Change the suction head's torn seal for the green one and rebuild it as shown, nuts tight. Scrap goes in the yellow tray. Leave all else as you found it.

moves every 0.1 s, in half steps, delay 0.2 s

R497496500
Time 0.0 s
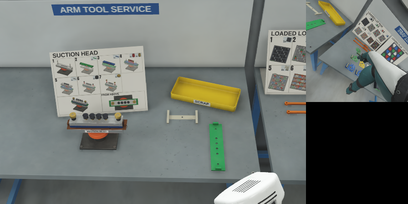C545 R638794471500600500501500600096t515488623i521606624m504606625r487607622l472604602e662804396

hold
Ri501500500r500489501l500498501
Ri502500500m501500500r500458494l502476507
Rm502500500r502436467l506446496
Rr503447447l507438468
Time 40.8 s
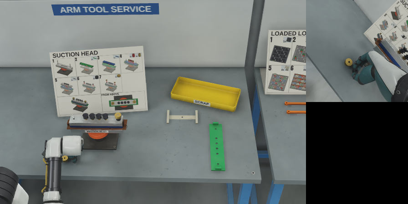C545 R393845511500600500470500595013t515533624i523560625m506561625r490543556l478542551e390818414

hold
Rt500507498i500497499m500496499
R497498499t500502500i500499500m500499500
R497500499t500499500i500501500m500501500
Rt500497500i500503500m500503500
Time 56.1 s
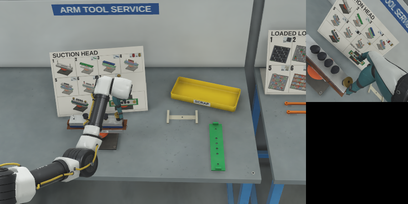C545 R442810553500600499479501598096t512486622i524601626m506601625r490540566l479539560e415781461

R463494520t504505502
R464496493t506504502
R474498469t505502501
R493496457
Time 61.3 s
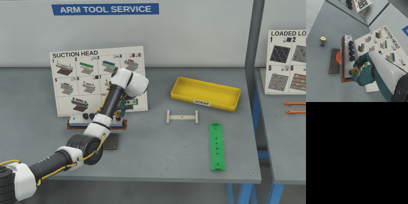C545 R441808539500600500416500554020t516527624i524563625m506562625r490542557l478541552e421771463

R497476495
R500476483500502500500
R505486468500508500500
R513500448500520500500
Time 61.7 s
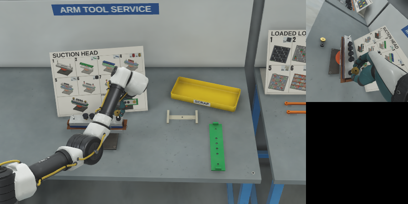C545 R441805539500600500416500554020t516527624i524562625m506562625r490542556l478541551e422772462

R516510434500532500500
R517520428500542500500
R515530432500548500500t500513496r500501499l500501499
R514538435501552502500
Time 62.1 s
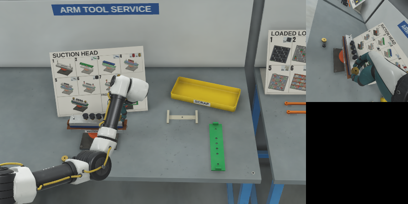C545 R444807528501600500427501568020t516527624i524562625m506562625r490542556l478541551e434781441

R510552440501556502500
R509564446498562501500
R505578458498562501500
R503590469500562500500
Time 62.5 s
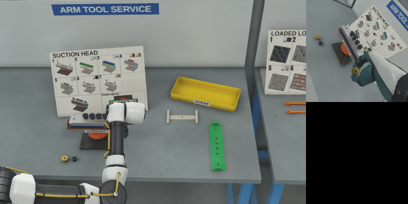C545 R447817515501600500459500591020t515527624i524562625m506562625r490543555l478542550e446779413

R501592480500552500500
R501580490500536500500
R499564496502522499500
R499544498
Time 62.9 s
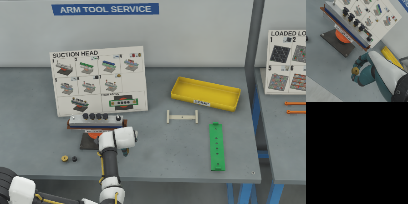C545 R448835509500600500498500600020t515527624i524562625m506562625r490543555l478542550e439789405

R499524498t500511498i499495499m500493498
R498508501t500509498i499496499m500494498
hold
Ri499497499
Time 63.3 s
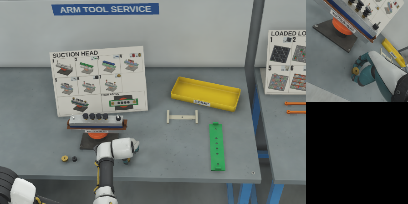C545 R449844509500600500504500600020t515527624i524562625m507562626r490543555l478542550e435794405

Rt500510498
hold
hold
hold
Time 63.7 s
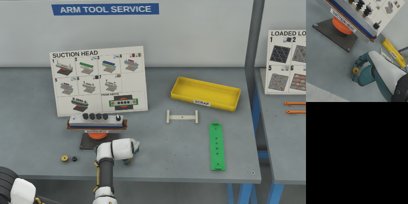C545 R449844509500600500504500600021t515527624i523562625m507562626r490543555l478542550e435794405

R498496501
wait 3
R497498499t500505499i500498500m500497499
Rt500499500i500501500m500501500
Rt500498500i500502500m500503500
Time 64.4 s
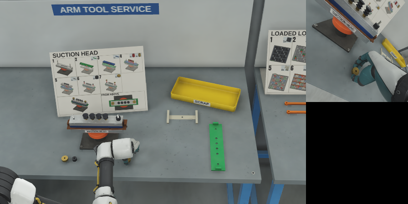C545 R449844509500600500504500600021t515527624i523562625m507562626r490543555l478542550e435795405

Rt500496500i500505500m500504500
Rt500489500i500513500m500514500r500499502l500499502
R497494499t500491500i500511500m500512499r500499504l500499503
R497484499t500496500m500508499r500498507l501498506
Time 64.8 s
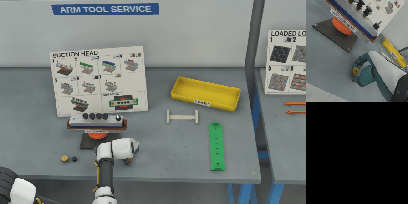C545 R449844509500600500504500600027t515523624i523565625m507566626r490543555l478542550e435795405

R500470500r500500505l501499503
R504446507r500499503
R510424515r500500502l501499503
R518416531r500500502
